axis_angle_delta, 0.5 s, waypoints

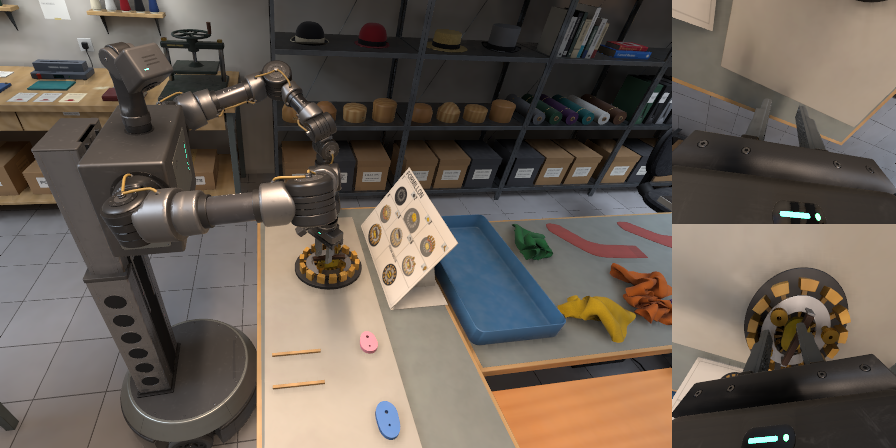R 521 -114 101, 0 0 -100, -54 84 0, 35. L 569 179 126, 0 0 -100, -99 -17 0, 35. Base. Camera 328 -964 904, 20 77 -61, 98 -20 7

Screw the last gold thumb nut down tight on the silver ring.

right position: 5.5 6.5 0.0; rotation: 0.00 0.00 1.00 51.3
left position: 0.0 0.1 0.0
base: 0.0 0.0 0.0
